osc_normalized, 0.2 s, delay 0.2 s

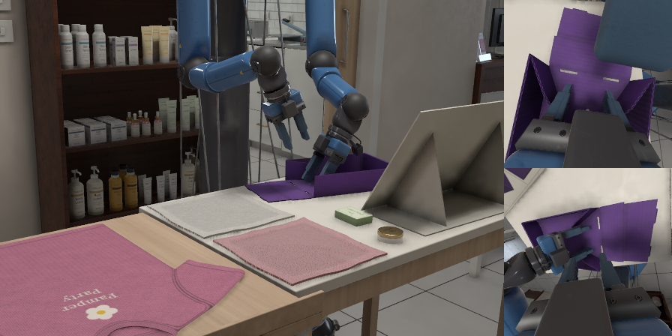R 403 -98 915, 7 41 -91, -16 -90 -41, 42. L 415 -42 800, -9 -50 -86, -99 17 0, 61. Base. Camera 1690 -1089 1272, -80 53 -26, 55 84 2

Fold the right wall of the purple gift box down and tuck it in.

[0.011, 0.039, 0.005, 0.068, -0.011, 0.000, 0.10, 0.002, 0.000, 0.000, -0.004, -0.004, 0.001, -0.09, 0.000, 0.000, 0.000]
